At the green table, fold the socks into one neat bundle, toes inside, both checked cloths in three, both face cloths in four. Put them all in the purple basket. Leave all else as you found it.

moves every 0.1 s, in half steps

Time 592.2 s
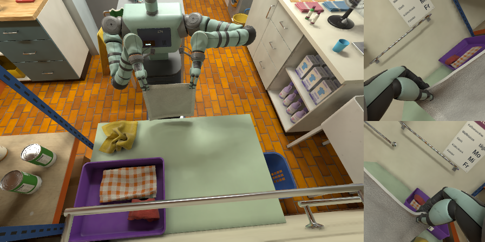C559 R458646382520594471507469405000t510534605i518541605m503543606e410676420 L511646386485594468493531595000t513465606i519455606m505457607e582625453

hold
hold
R497498523e441466474 L497502523
R495502541e406438460 L495504541
R493506545e420440469 L494504543
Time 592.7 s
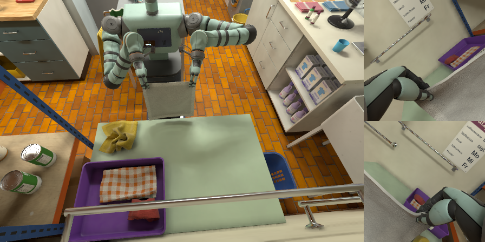C559 R458646386519593470507468405000t510534605i518541605m503543606e400669416 L510646390485594468493531595000t513465606i519455606m505457607e583624455

R494508539e439446480 L496506538
R496510529e456460487 L499510528
R497512521e472478494 L498514519
R499518513e484500502 L497518512502500501500
R499522508e490514507 L499522508
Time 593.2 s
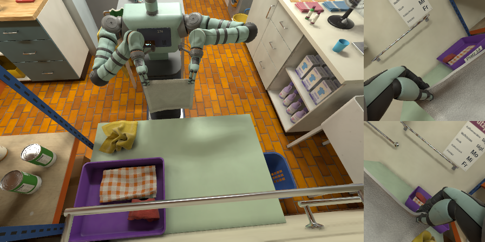C559 R457650393520593470507468405000t510534605i518541605m503543606e389661413 L510650397485594468493531595000t513465606i519455606m505457607e585624458

R498530505e491522509 L498530505
R498534504e486522511 L497534503e500544491
R501532503e485516509 L497532501e498576486
R500526500e488514508 L500526500e494588489
R499518493503500499500 L503520493e492562492
